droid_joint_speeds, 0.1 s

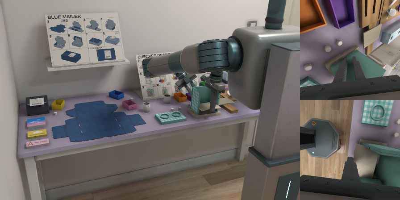R joints 71 19 -94 120 -112 90 11, 431 -10 64, 0 1 -100, 100 0 0, 0. L joints 69 17 -87 65 -64 81 -148, 579 -7 63, -50 -46 -73, 0 -85 53, 20. Torso joints 762. Base. Camera -877 820 762, 87 -30 -39, -33 -95 1

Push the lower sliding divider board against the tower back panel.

[0.03, 0.01, 0.04, -0.20, 0.06, -0.05, -0.22, 1.00, -0.01, 0.00, 0.00, 0.01, 0.00, -0.01, 0.01, 0.84, 0.000, 0.000, 0.000, 0.00]
